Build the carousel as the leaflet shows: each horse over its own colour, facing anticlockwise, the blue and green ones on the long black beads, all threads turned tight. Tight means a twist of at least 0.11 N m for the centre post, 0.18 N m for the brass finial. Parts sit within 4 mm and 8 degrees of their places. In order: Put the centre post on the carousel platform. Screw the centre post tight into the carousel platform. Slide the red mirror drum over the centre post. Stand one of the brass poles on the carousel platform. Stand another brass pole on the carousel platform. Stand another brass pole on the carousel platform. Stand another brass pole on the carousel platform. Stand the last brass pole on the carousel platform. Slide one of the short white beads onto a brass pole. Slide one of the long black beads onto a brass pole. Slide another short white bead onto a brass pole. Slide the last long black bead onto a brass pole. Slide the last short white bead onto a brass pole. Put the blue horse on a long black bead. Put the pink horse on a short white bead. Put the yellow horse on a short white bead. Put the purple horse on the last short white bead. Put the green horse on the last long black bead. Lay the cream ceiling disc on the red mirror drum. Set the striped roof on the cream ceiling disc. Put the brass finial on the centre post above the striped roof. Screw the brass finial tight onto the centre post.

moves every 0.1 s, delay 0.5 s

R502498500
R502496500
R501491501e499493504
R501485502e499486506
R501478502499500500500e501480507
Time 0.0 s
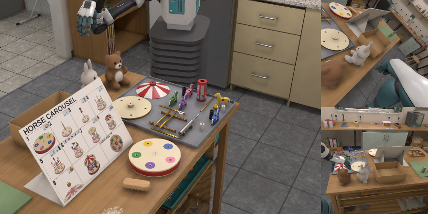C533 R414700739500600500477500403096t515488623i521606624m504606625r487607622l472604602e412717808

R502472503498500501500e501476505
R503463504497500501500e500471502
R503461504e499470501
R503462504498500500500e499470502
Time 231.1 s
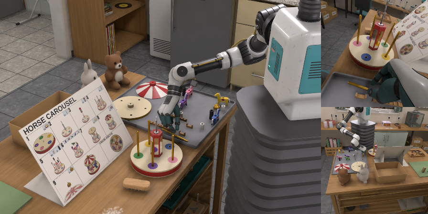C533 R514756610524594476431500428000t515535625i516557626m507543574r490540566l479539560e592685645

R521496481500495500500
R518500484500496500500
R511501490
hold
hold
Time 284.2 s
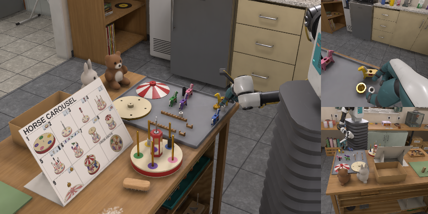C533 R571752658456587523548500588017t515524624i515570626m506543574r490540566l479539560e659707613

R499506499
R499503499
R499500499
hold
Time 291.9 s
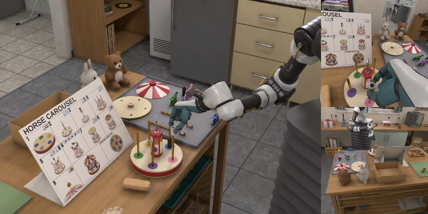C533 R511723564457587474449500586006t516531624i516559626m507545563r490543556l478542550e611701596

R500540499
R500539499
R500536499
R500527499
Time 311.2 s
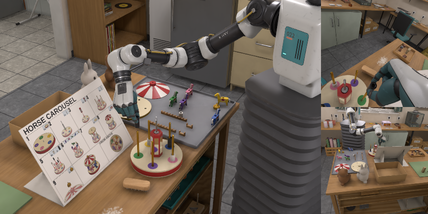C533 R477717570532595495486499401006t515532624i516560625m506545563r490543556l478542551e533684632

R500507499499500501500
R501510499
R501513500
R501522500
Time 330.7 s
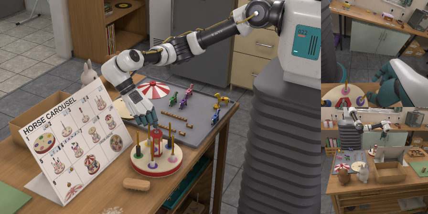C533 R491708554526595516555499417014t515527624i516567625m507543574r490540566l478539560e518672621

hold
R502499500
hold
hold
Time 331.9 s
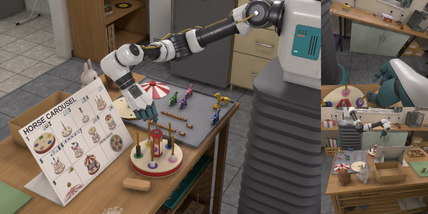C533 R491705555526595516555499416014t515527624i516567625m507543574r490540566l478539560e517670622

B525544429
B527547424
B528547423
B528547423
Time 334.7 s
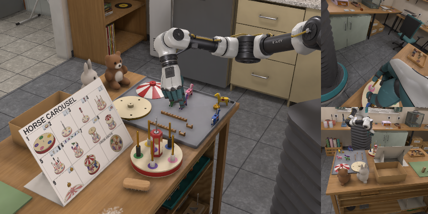C533 R520706581532595498486503401016t515525624i515569625m507544574r490540566l478539560e583670617

R511510511516513496500
R510510511516513496500
R510509511515514497500
R510509511515513498500
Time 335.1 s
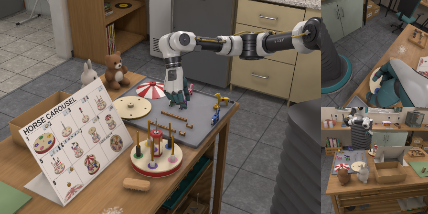C533 R523709586539592510471523407017t515525624i515569625m507544574r490540566l478539560e587669620

R510509511515512499500
R510509511514512500500
R509509511514512500500
R509509511514512500500
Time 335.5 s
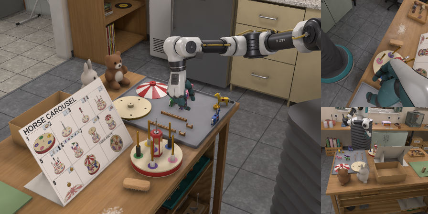C533 R527714592547586522456544422017t515525624i515569625m507544574r490540566l478539560e590669622

R510509511514511501500
R510509511514511502500
R510509512514511502500
R510509512514511503500
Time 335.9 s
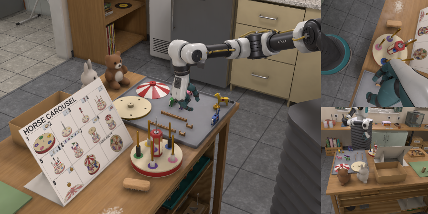C533 R531718597553580529445559441017t515525624i515569625m507544574r490540566l478539560e593669623

R510509512515511504500
R511510512515511504500
R511510511514510504500
R511510512514510505500
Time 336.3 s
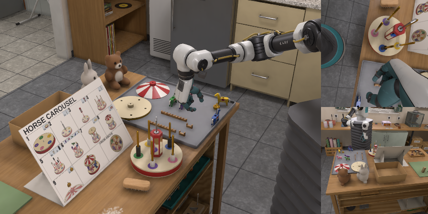C533 R535722602557574535436567463017t515525624i515569625m507544574r490540566l478539560e597672624

R510510512515509506500
R511510513515509506500
R511510513515509507500
R511510513514509508500
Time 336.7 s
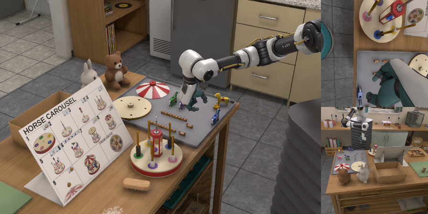C533 R539726608560570540428569487017t515525624i515569625m507544574r490540566l478539560e601676622

R511510512514508508500
R511510513514507508500
R511509512514506509500
R512510512514505510500
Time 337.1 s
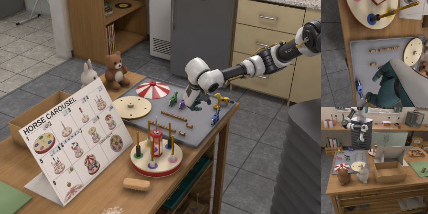C533 R543730613560566545423563510017t515525624i515569625m507544574r490540566l478539560e607683618

R512510512514505511500
R512510513514504511500
R512510514513504511500
R512511514513503512500
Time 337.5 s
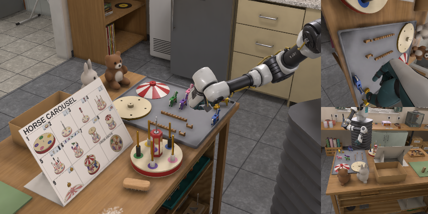C533 R548735620558563551419549532017t515525624i515569625m507544574r490540566l478539560e616691613

R512512513513503513500
R512512512513503512500
R509512510511502509500
R506512507508501506500
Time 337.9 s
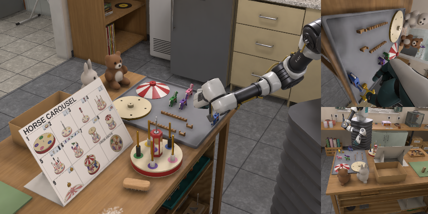C533 R552739624553562558416531544017t515525624i515569625m507544574r490540566l478539560e622694610

R503508503504501503500
hold
R499499499500500501500
hold
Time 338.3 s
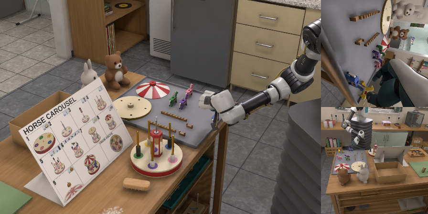C533 R556744631546559566415509551017t515525624i515569625m507544574r490540566l478539560e631696607

hold
R500508499
R500517499
R499521498
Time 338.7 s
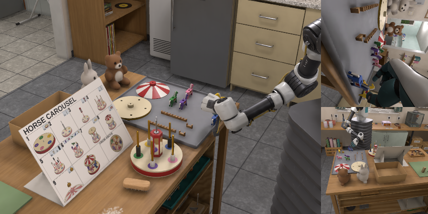C533 R558747633543557570415500553017t515525624i515569625m507544574r490540566l478539560e633698604

R498518498
R499513499
R499508499
R499503499500499500500
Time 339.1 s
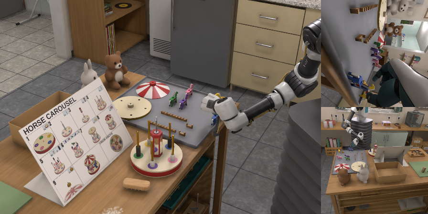C533 R558750633543557570415500553017t515525624i515569625m507544574r490540566l478539560e633699603

hold
hold
R500498499
hold
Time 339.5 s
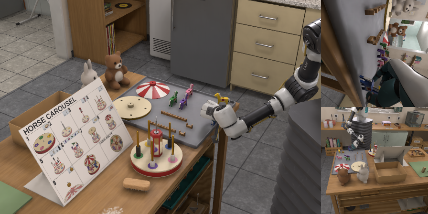C533 R558756633543557570415500553017t515525624i515569625m507544574r490540566l478539560e632701599

Rt500505500i500495500
hold
Ri500495500
Rt500504500i500495500
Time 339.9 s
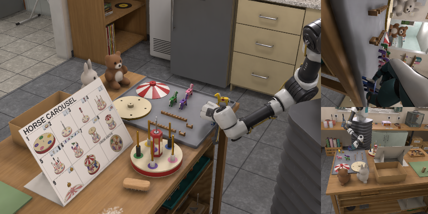C533 R558757633542557570415500552017t515525624i515569625m507544574r490540566l478539560e632702599

Ri500495500
Rt500503500i500495500
Rt500501500i500498500
Rt501505499i501494498m500500499r500500499l501501499
Rt501510497i501490496m500500497r500500497l501500497
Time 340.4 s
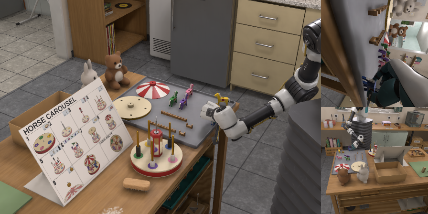C533 R558757633543557570415500552010t515529624i515565625m507544574r490540566l478539560e632702599

Rt501512496i502489496l501500497
R500495499t501513497m500500497r500500497l501500497
R500489499t501512497m500500497r500500497l501500497
R500482499m500500497
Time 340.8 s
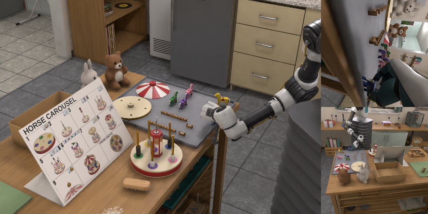C533 R558757633543557570415500552007t515531625i515561626m507544574r490540566l478539560e632702599

R499476498m500500497r500500497l500500498
R494474492500496500500
R486477483500489500500m500500497r500501497l500501498
R479480475500483500500
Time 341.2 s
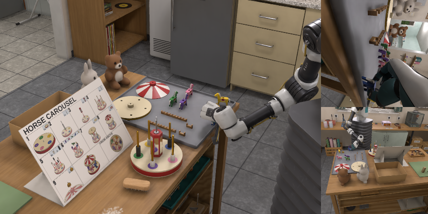C533 R558756633543557570415500552005t515532624i516560625m507544571r490540563l479539556e633701600

R476481471500480500500m500500497r500501498l500501498
R475482471501480500500
R475482471501479500500
R475482471500479500500m500501498r499501499l500501499
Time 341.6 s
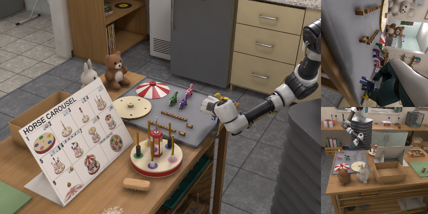C533 R557749632541558571414500550005t515532624i516560625m507544567r490540560l479539554e633699603

R475482471500480500500
R475482472500480500500
R475482472500479500500r500501499l500501500
R475482472499479500500
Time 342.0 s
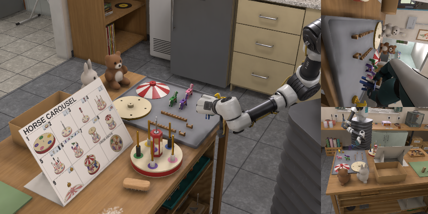C533 R548742622522557579404500528005t515532624i516560625m507544564r490541557l479540552e635700601

R475482472499480500500
R475482472500480500500
R475483473500480500500
R475482473500480500500
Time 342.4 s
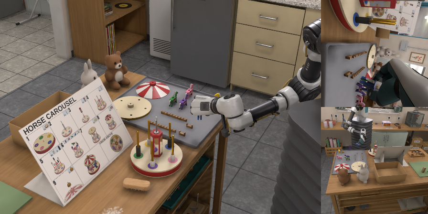C533 R537735611500557582400500500006t515532624i516560625m507545562r490542557l478541551e635701599

R475481473500479500500
R476482473500480500500
R476483474500481501500
R480488478499484500500
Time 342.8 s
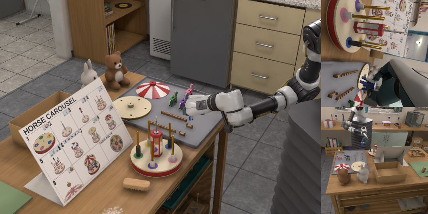C533 R526728600477557579404500472006t515532624i516560625m507545562r490543556l478542551e633702598

R486495484499488500500
R492500491500493500500
hold
R499499498
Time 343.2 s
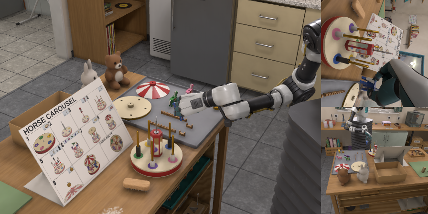C533 R516722590456557570415501447006t515532624i516560625m507545562r490543556l478542551e629702599

hold
hold
hold
Rt502512496
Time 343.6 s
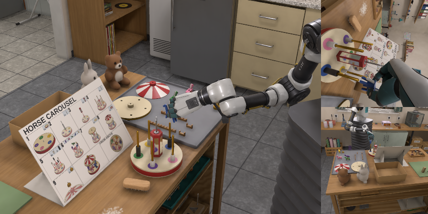C533 R509719583445557561426500433006t515532624i516560625m507545562r490543556l478542551e625702599

R500499499
R499500499
hold
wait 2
R500507498502499500500
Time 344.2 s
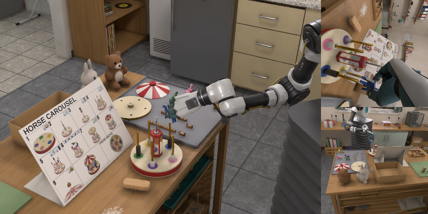C533 R509719583445557561426500433005t515532624i516560625m507545562r490543556l478542551e625702598

R500516498503498500500
R500518498503498500500
R500513498502499500500
R500510498
R500511498
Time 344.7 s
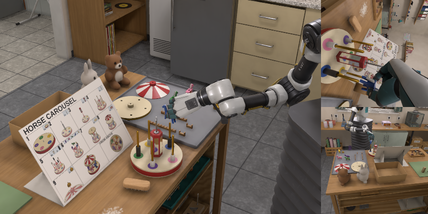C533 R508720583445557561426500433005t516532624i516560625m507545562r490543556l478542551e625702598

R500519499
R500527499
R500532499
R500530499
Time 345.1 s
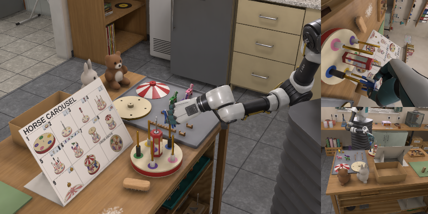C533 R508726583444555562428503431005t516532624i516560625m507545562r490543556l478542551e626704595

R500523499
R500515499
R500507499
hold
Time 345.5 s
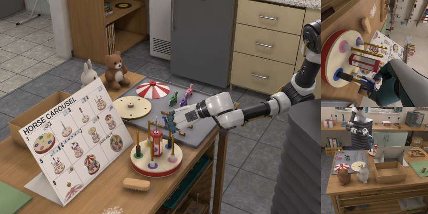C533 R508734583444555562427503431005t516532624i516560625m507545562r490543556l478542551e628706591

hold
hold
R500499499
hold
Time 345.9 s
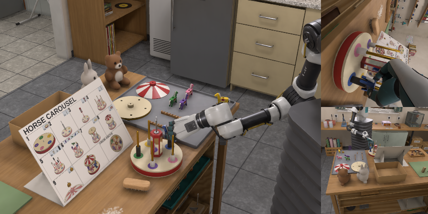C533 R508744583444555562427503431005t516532624i516560625m507545562r490543556l478542551e628707588

hold
hold
hold
hold
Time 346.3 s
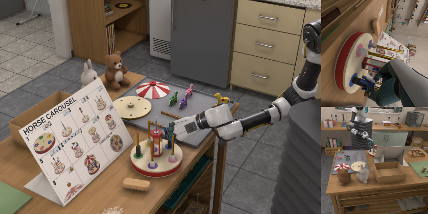C533 R508744582443555561428503431005t516532624i516560625m507545562r490543556l478542551e628707588

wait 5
Rt501507498i501493498
Rt500501500i500499500
Rt500498500i500502500
Rt500496500i500504500
hold
Ri500503500m500500501r500500501
Rm500499505r500498503l500500503
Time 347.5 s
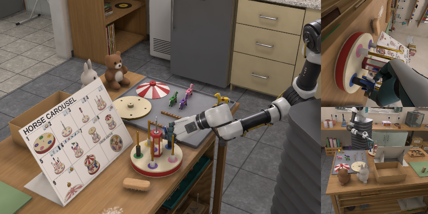C533 R508744582443555561428503431006t516532624i516561625m507545562r490543556l478542551e628707588

Rt500499500i500502500m500498507r500498506l501498505
Rm500498508r500499504l501497506
Rm499500505l500499503
Rm499501504r500500502l500500502
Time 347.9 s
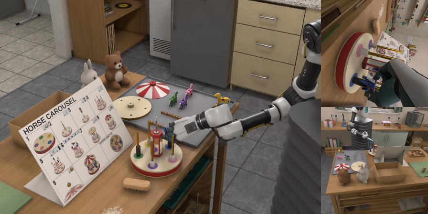C533 R508744583444555561428503431011t515528624i516564625m507545562r490543556l478542551e628707588

Rm500500502l501499502
Rm500500502r500500502l501499503
R500498499t500497500i499502500r500500502l500500502
R500488499r500500502l500500501
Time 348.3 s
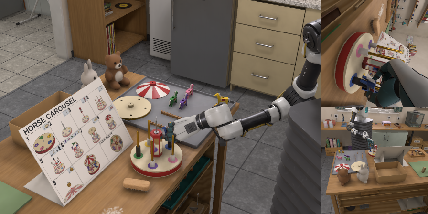C533 R508744582443555561428503431012t515528624i516567625m507543570r490541561l479540556e628707588

R500475499r500500502
R500463499
R501458501501501500500m500500501
R503467515500506500500
R506481533498513500500
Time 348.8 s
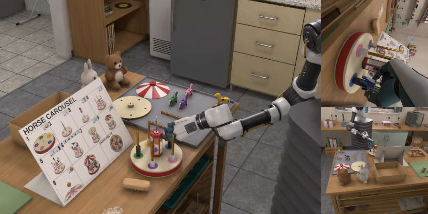C533 R508744582443555561428503431014t515527624i516567625m506543573r490541564l479539559e628707588

R509496547496518500500
R510503553496520500500
R511508554496520500500
R511509554496521500500
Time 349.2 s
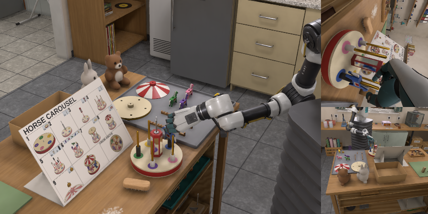C533 R509732583444555562427503431017t515525624i515569626m506543574r490541566l479539560e628705592

R511509554496521500500
R510508554496521500500
R510509555496521500500
R510509555496521500500
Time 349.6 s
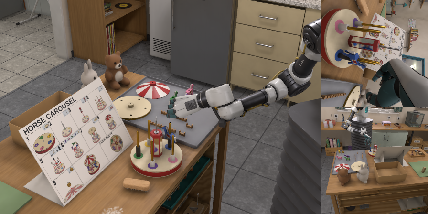C533 R512729600457558569415500448017t515525624i515569626m506543574r490541566l479539560e626696608

R510509555496521500500
R510508555496520500500
R511508555496520500500
R511508556497521500500
